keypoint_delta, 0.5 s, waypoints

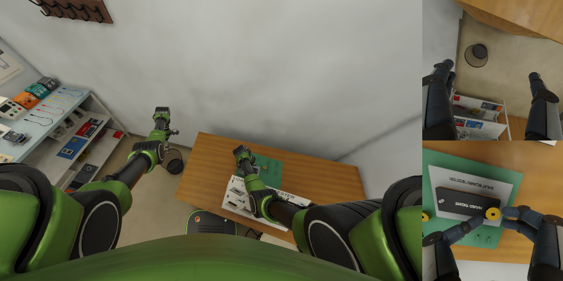R 247 994 377, -1 100 -1, -100 -1 3, 28, tips 0 -23 129, 12 22 131, -12 22 130. L -287 857 502, 0 100 0, -3 0 -100, 126, tips 0 75 145, 12 -74 147, -12 -74 147. Base. Camera 1049, 0 86 52, 100 0 0

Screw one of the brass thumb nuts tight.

R499503499493500526511501483t500500500i500500500m500500500 L500500500 B500500500
